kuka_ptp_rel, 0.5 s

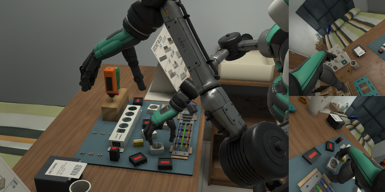R joints 69 50 -89 117 34 -59 61, 463 -84 60, 3 0 -100, 94 34 3, 60, tips 15 9 125, 24 84 125, 7 84 126, -10 41 65, -22 40 58. L joints 94 57 -44 98 72 -105 31, 497 299 462, 0 0 -100, -100 0 0, 96, tips 15 12 123, 21 -106 124, 4 -106 125, -13 -107 122, -28 -104 102. Torso joints 299. Base. Camera 286 948 775, 20 -87 -45, -98 -20 -3

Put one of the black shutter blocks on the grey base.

R: PTP_REL {A1 4.98, A2 -14.38, A3 -0.93, A4 -21.40, A5 21.15, A6 11.05, A7 -30.31}
R: GRIP(59.9)
R: SET_ring({ring_x 0.1, ring_y -0.2, ring_z 1.1})
R: SET_little({little_x 0.4, little_y -1.0, little_z 1.5})
